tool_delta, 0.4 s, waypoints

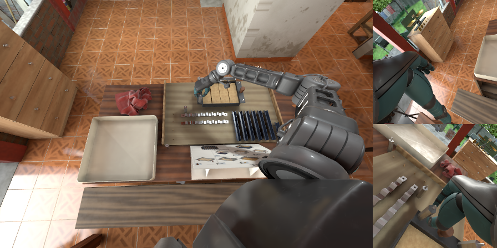R 85 693 467, -1 100 0, -99 -1 -13, 12, tips 15 27 124, 15 66 125, 7 43 72, -10 41 64. L -507 337 -254, 0 100 0, 77 0 -64, 96, tips 15 12 123, 21 -106 124, 4 -106 125, -13 -107 122. Base. Head -50 68. Camera 1659, 0 93 38, 100 0 0

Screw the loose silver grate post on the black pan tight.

R512514502501500500499t500500500i500500500m500500501r500500501 L500500500 B500500500
